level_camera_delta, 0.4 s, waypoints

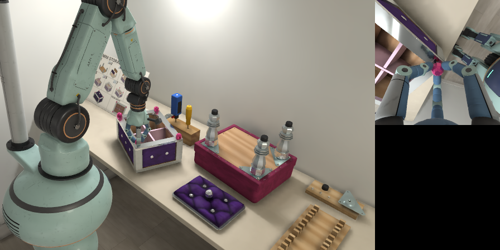R -158 741 1099, -1 100 -1, -76 -2 -65, 20, tips 0 -18 146, 16 8 146, -15 8 146. Base. Camera 903, 3 51 86, 100 -6 0

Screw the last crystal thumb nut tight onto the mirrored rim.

R500507500500500500485t500512494i486490492m513491492 B500500500
